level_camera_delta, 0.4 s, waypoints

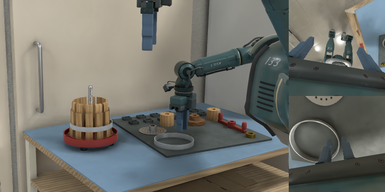R 145 456 1528, 0 100 0, 59 0 81, 24. L 13 93 948, 0 100 0, 9 0 100, 110. Base. Camera 508, 0 22 98, 100 -2 0

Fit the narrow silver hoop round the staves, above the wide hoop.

R508519498500500499500 L500500500 B500500500
